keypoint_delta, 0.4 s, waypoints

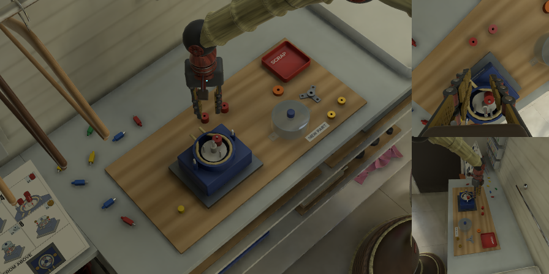R -85 1394 987, 0 100 1, 100 0 2, 35. Camera 1563, -5 84 54, 100 7 0

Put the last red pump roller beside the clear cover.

R516489444503500515499500483
